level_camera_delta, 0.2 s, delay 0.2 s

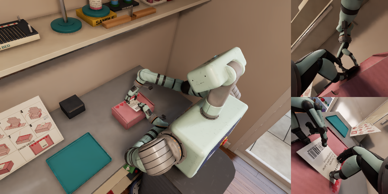R 4 929 820, 0 100 0, -78 0 -62, 39, tips 13 13 105, 18 66 106, 3 65 105. L 59 916 761, -57 50 65, 45 85 -27, 15, tips 12 -18 104, 13 -56 106, 6 -37 57. Base. Camera 1017, 8 73 68, 99 -10 0

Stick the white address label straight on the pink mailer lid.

R501504500500500500498t499503499i500499500m500501501 L503499497500500500509t500508499i500498500m500502503 B500500500
